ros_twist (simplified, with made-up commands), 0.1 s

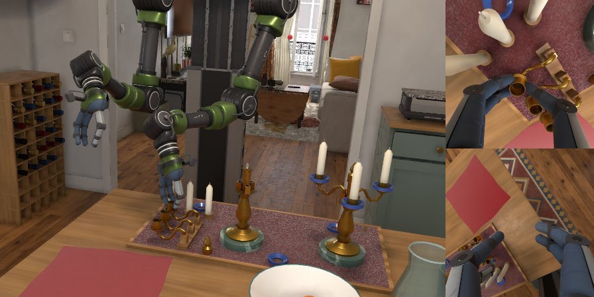R 542 -252 254, 34 -2 -94, -52 -83 -17, 51, tips 0 -35 145, 12 33 146, -12 33 146. L 517 -2 82, -4 5 -100, 72 69 1, 17, tips 0 16 144, 12 -17 146, -12 -19 145. Base. Camera 1687 325 632, -94 -15 -30, -18 98 6

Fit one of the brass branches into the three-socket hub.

right_twist: {linear: {x: 0.000, y: 0.000, z: 0.000}, angular: {x: 0.00, y: 0.00, z: 0.00}}
right_gripper: {position: 0.051}
right_thumb: {thumb_x: 0.000, thumb_y: 0.000, thumb_z: 0.000}
right_index: {index_x: 0.000, index_y: 0.000, index_z: 0.000}
right_middle: {middle_x: 0.000, middle_y: 0.000, middle_z: 0.000}
left_twist: {linear: {x: -0.008, y: 0.002, z: 0.049}, angular: {x: 0.00, y: 0.00, z: 0.00}}
left_gripper: {position: 0.002}
left_thumb: {thumb_x: 0.000, thumb_y: 0.011, thumb_z: 0.011}
left_index: {index_x: 0.000, index_y: -0.009, index_z: 0.010}
left_middle: {middle_x: 0.000, middle_y: -0.009, middle_z: 0.009}
cmd_vel: {linear: {x: 0.000, y: 0.000}, angular: {z: 0.00}}
